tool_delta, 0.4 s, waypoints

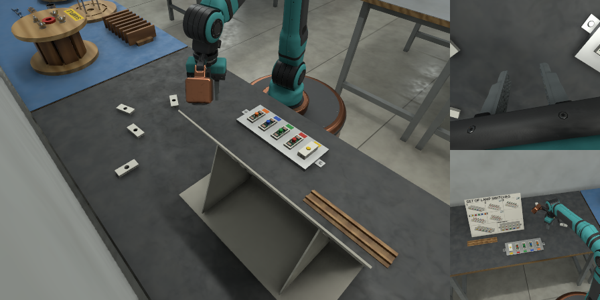R -59 550 736, 0 100 0, 99 0 -10, 42. Base. Camera 636, -1 74 67, 100 1 0

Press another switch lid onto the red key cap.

R555378512501500467500
